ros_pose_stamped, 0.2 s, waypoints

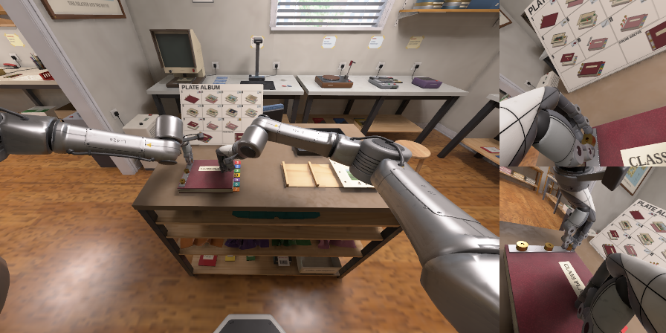R 636 111 43, 1 18 -98, 77 63 12, 0, tips 22 48 87, 18 53 135, 7 47 80, -11 44 72. L 695 266 53, 0 -1 -100, -94 -33 1, 12, tips 16 -33 134, 26 -62 136, 7 -60 135, -12 -47 60. Base. Head 0 42. Camera 138 2 516, 74 0 -67, 0 -100 0
right_pose: {position: {x: 0.6364, y: 0.1107, z: 0.0431}, orientation: {x: -0.422, y: -0.902, z: -0.084, w: 0.036}}
right_gripper: {position: 0.0000}
right_thumb: {thumb_x: 0.0224, thumb_y: 0.0475, thumb_z: 0.0870}
right_index: {index_x: 0.0183, index_y: 0.0534, index_z: 0.1350}
right_middle: {middle_x: 0.0068, middle_y: 0.0470, middle_z: 0.0804}
right_ring: {ring_x: -0.0107, ring_y: 0.0436, ring_z: 0.0716}
left_pose: {position: {x: 0.6948, y: 0.2660, z: 0.0531}, orientation: {x: 0.816, y: -0.578, z: 0.000, w: 0.003}}
left_gripper: {position: 0.0116}
left_thumb: {thumb_x: 0.0157, thumb_y: -0.0333, thumb_z: 0.1343}
left_index: {index_x: 0.0261, index_y: -0.0621, index_z: 0.1361}
left_middle: {middle_x: 0.0072, middle_y: -0.0601, middle_z: 0.1353}
left_ring: {ring_x: -0.0116, ring_y: -0.0469, ring_z: 0.0603}
base: {forward: 0.0000, left: 0.0000, turn_left: 0.000}
head: {pan: 0.001, tilt: 0.732}

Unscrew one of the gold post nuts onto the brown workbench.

right_pose: {position: {x: 0.6364, y: 0.1098, z: 0.0346}, orientation: {x: -0.423, y: -0.902, z: -0.080, w: 0.038}}
right_thumb: {thumb_x: 0.0221, thumb_y: 0.0475, thumb_z: 0.0874}
right_index: {index_x: 0.0155, index_y: 0.0669, index_z: 0.1375}
right_middle: {middle_x: 0.0067, middle_y: 0.0468, middle_z: 0.0807}
right_ring: {ring_x: -0.0107, ring_y: 0.0435, ring_z: 0.0716}
left_pose: {position: {x: 0.6948, y: 0.2620, z: 0.0511}, orientation: {x: 0.936, y: -0.352, z: -0.002, w: 0.001}}
left_gripper: {position: 0.0000}
left_thumb: {thumb_x: 0.0162, thumb_y: -0.0438, thumb_z: 0.1317}
left_index: {index_x: 0.0236, index_y: -0.0510, index_z: 0.1321}
left_middle: {middle_x: 0.0066, middle_y: -0.0557, middle_z: 0.1332}
left_ring: {ring_x: -0.0116, ring_y: -0.0470, ring_z: 0.0603}
base: {forward: -0.0002, left: 0.0006, turn_left: -0.001}
head: {pan: 0.003, tilt: 0.733}
